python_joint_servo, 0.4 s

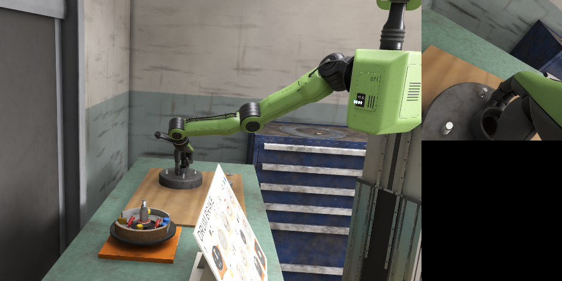R joints 33 44 38 -92 107, 384 -651 883, 0 0 -100, -75 -66 0, 60, tips 15 9 125, 23 84 126, 7 84 125, -10 40 66. Torso joints 789. Base. Camera 1133 757 1380, -52 -83 -22, -85 52 6
arm.servo_j([0.582, 0.761, 0.658, -1.613, 1.867])
arm.gripper.move(0.060)
arm.move_thumb(0.015, 0.009, 0.125)
arm.move_index(0.023, 0.084, 0.126)
arm.move_middle(0.007, 0.084, 0.125)
arm.move_ring(-0.010, 0.040, 0.066)
torso.move(0.789)
base.move(0.000, 0.000, 0.000)

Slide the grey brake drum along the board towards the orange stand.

arm.servo_j([0.584, 0.766, 0.645, -1.604, 1.866])
arm.move_ring(-0.010, 0.040, 0.067)
